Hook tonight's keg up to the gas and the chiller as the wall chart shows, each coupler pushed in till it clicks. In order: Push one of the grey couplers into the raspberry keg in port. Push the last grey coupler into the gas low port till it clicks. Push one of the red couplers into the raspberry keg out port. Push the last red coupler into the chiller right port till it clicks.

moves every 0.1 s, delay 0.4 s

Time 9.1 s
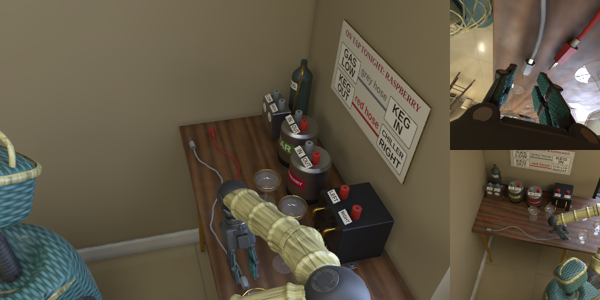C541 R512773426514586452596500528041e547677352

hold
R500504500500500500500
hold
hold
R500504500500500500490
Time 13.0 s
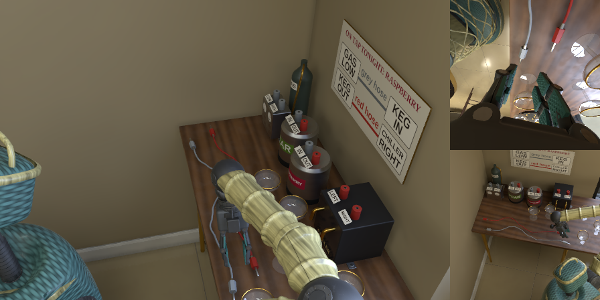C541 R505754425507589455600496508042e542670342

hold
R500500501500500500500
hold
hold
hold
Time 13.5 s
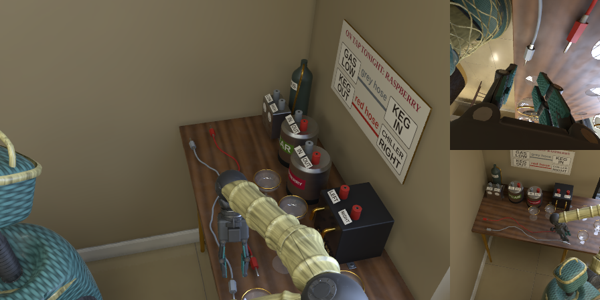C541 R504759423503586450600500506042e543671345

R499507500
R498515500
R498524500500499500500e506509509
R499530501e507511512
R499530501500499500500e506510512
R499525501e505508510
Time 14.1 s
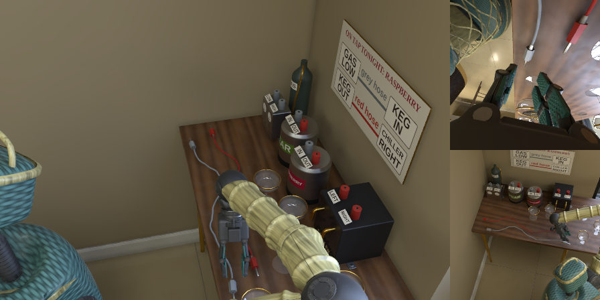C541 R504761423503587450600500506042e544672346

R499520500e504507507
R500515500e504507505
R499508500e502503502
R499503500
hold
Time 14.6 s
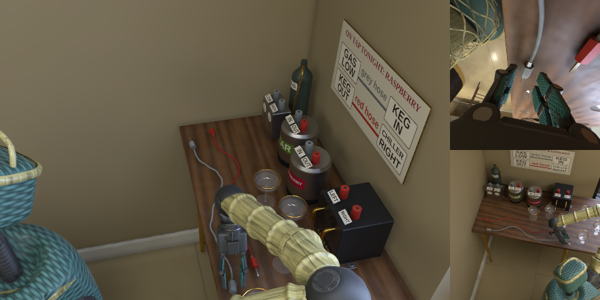C541 R503776423504586450600500507042e547677352

hold
hold
R500504500500500500490
R500504500500500500490
R500504500500500500490
R501504500500500500490
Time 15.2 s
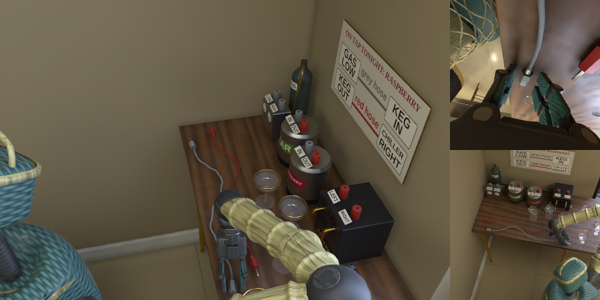C541 R503778423504587450600500507042e547677353

R501504500500500500490
R500504499500500500490
R500504499500500500490
R500504499499500500490
R500504499499500500490
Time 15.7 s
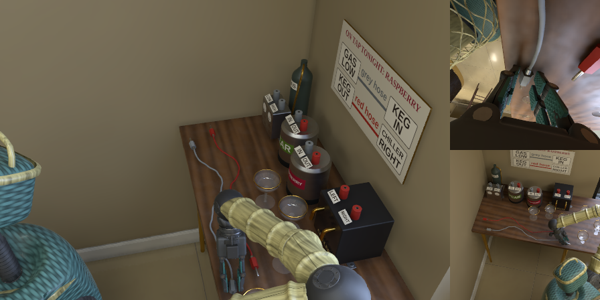C541 R503778424504587450600500507023e547677353

R500504499500500500490
hold
hold
R500495499
R500484499
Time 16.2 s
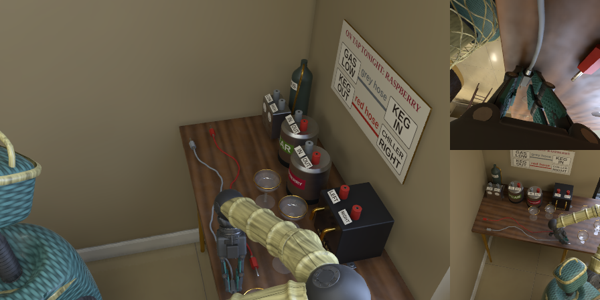C541 R503778424504587450600500507020e547677353

R497469503503502498500e493488487
R494458507506504495500e490484485
R495451510507505493500e487479485
R496449513507506493500e485477486
R497450516508506493500e484477489
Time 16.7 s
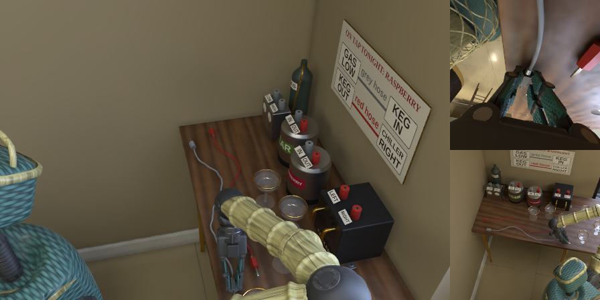C541 R503773423504587451600500507020e545675349

R498451517509507493500e483477491
R499451520510508492500e483477492
R500453522510507492500e483478496
R504454526511508491500e483479498
R506455528512508491500e483479500
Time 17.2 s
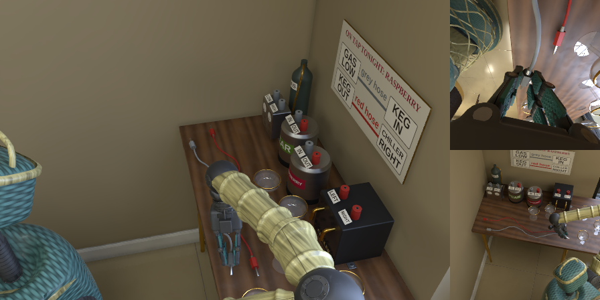C541 R501744431512593465599485494020e537662342

R508459530512508491500e484480503
R510462532513509491500e484481506
R512466535513509490500e485483508
R514471535513509490500e487485510
R516475537514509491500e488487512
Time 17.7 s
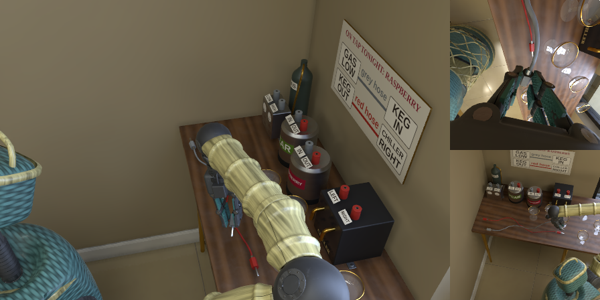C541 R503721444522596481594474477020e528651342

R518479538514509491500e490488513
R521484538514509491500e491490515
R523487539514509491500e493492517
R524492539514508491500e494494518
R526496540515508491500e495495520
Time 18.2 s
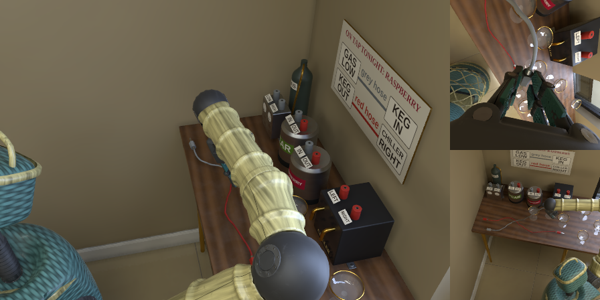C541 R512704465537593500581467452020e521643348

R527500539515509491500e497497521
R528503539515509491500e498499523
R530508539514508492500e499501525
R532510538514508492500e500503526
R533514537515508492500e501505527
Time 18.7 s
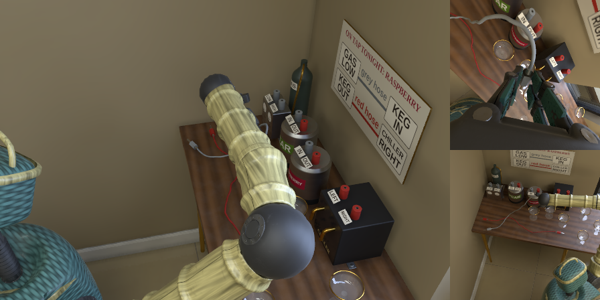C541 R525700487553584515566471431020e517639360

R534517536515508492500e502506529
R534520535514508492500e503509531
R534522533514508492500e504511532
R534523531513508493500e505513531
R531523526512507494500e505514529
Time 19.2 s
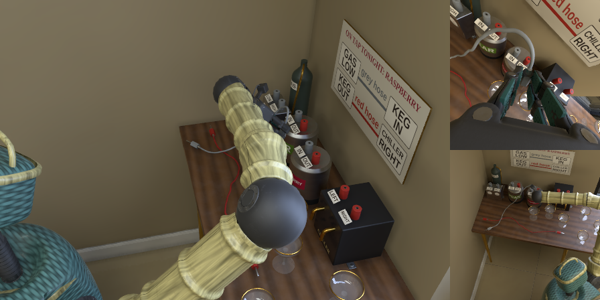C541 R543705508567569526550483415020e517641375

R523519520510505495500e504513522
R516514513506503496500e503509514
R508508505503501498500
hold
hold
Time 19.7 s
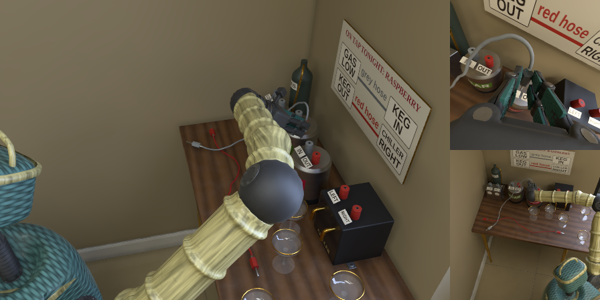C541 R559716522578556529537497407020e519647391

hold
hold
hold
hold
hold
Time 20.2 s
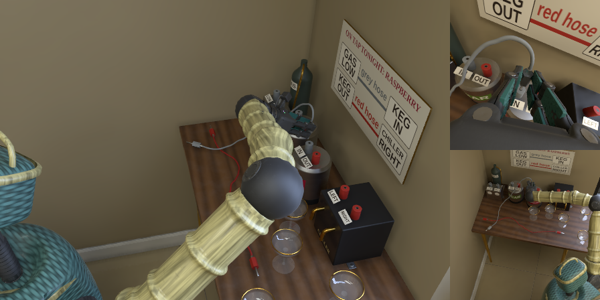C541 R562718524579553530536500407020e520649393

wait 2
R503501501
R505503501
R505506501
R503508500
R501507500
R500506500
R500505500
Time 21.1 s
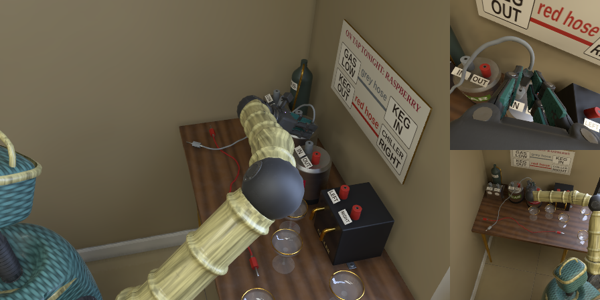C541 R563720525579553530536500407020e520650393

R499505500
R499505500
R499504500
R500502500
hold
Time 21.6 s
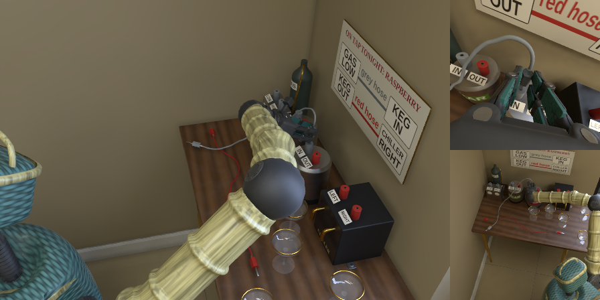C541 R564724525579553530536500407020e521651394

hold
R499504500
R499508500
R500511500e504506503
R500514501500500500500e505507503
R501515501
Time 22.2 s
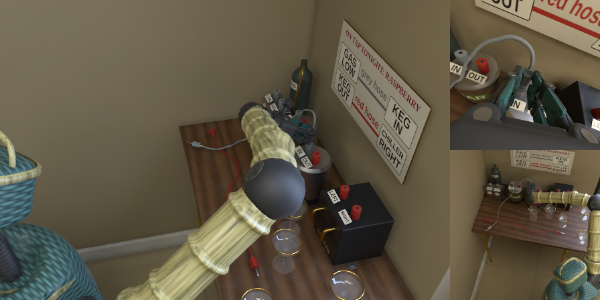C541 R564725525579553530536500407020e521651395

R501517501
R502518501
R502517501
R502514501
R502515501
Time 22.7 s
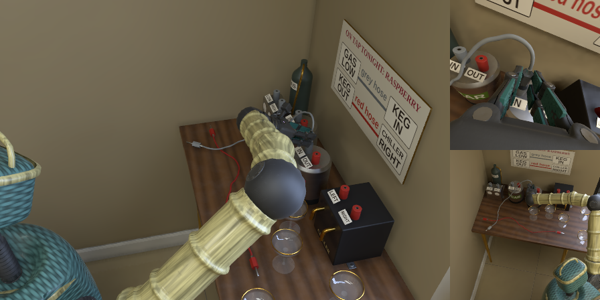C541 R563729524580551531535500407020e522652396

hold
hold
hold
R502510501
R502507501
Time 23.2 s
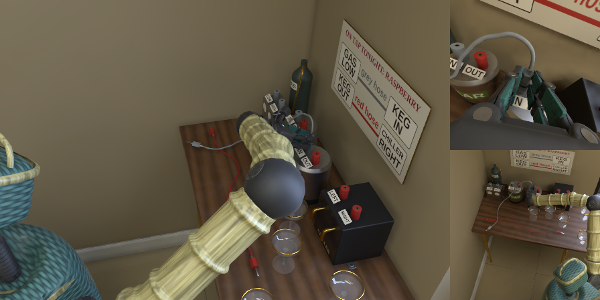C541 R563731524581550531535500406021e522653397

R502502501
R502498501
R502497501
hold
hold
R501498501500500500521
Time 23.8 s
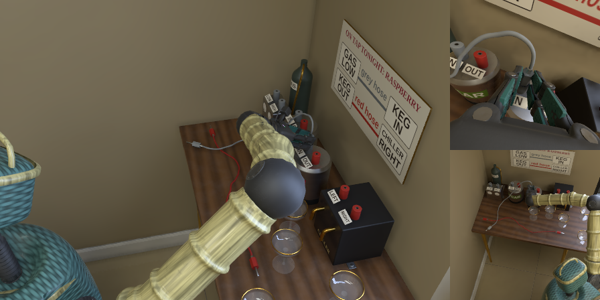C541 R563731524580552530536500407020e522653396

hold
hold
hold
hold
hold
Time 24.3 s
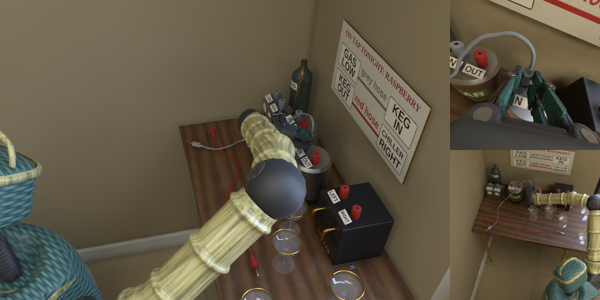C541 R564730525579553530536500407042e522652396

R491500497e500499498
R481500494e498496497
R471499493502503503500e495494498
R464500496503506507500e493494502
R461502503504508511500e493497509
R460503511504509514500e494500514
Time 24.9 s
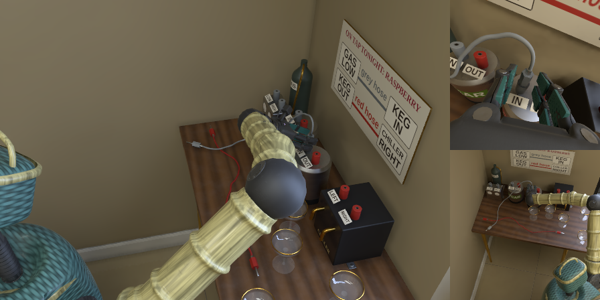C541 R561731524579553530536500407042e522652395

R460505516504509516500e495504519
R459507520503509517500e495507523
R459508524503508517500e495510526
R460510527503507517500e496512527
R461511528502507518500e497515528
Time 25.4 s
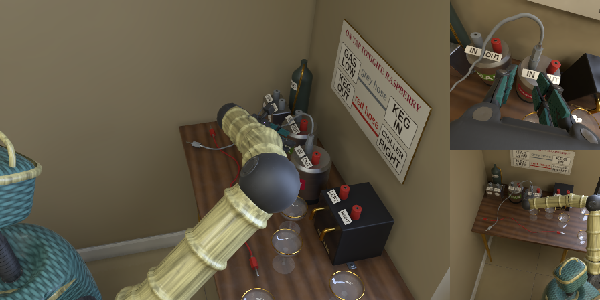C541 R539732526571567524520513403042e518651401

R461511530502507518500e497517529
R462512531502506518500e498519529
R463512530501505518500e499521528
R464513530501504519500e499524527
R466514530501504519500e500526526
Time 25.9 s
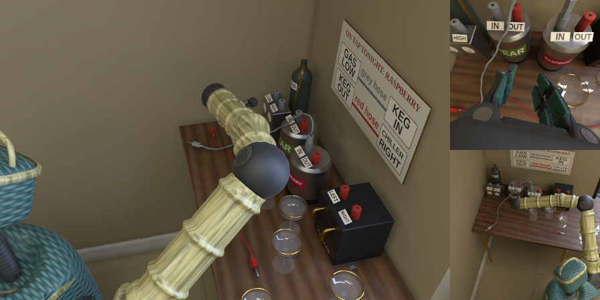C541 R517737540549585518500521402042e515658416

R468514529501504518500e501527525
R469514528501504518500e501528524
R470514527501503519500e502530523
R472514525501503519500e502531521
R474515523500503519500e503533519
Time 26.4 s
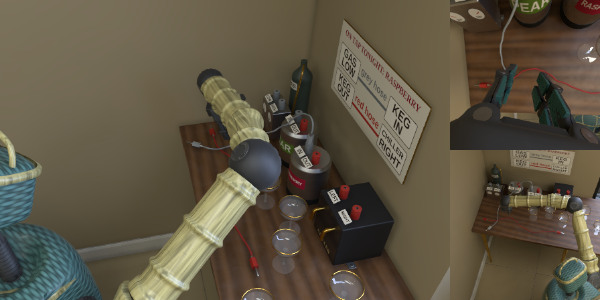C541 R499743555522596516486519403042e514670431

R475515522500503519500
R478514521501503519500
R479514518501502519500
R482514515500502519500
R485513513500502517500e506535510
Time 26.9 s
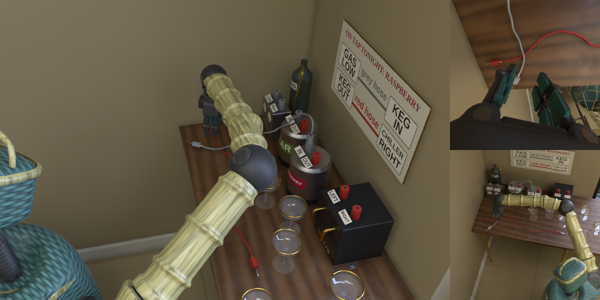C541 R482752570486598515473511404042e515687443

R488510510501501514500e506529506
R493506506501501509500
R496502502500500505500
R498501500500500502500
hold
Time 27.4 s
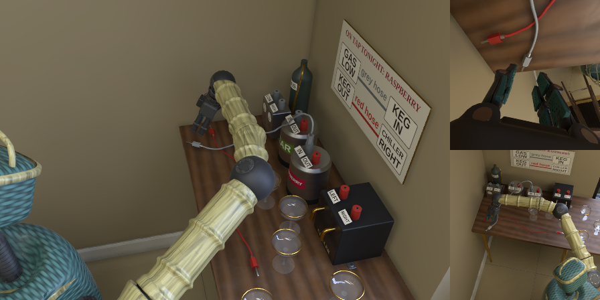C541 R473758578456589516468501405042e516703449

hold
hold
hold
R499507501
R499515501500502500500
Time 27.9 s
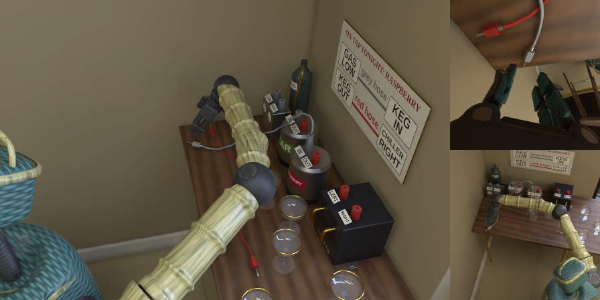C541 R472759578453587516467500406042e517705449

R498525501500503500500
R498530500500503500500e505514500
R498530500500502500500e505516500
R499527500e504514500
R500520500500501500500
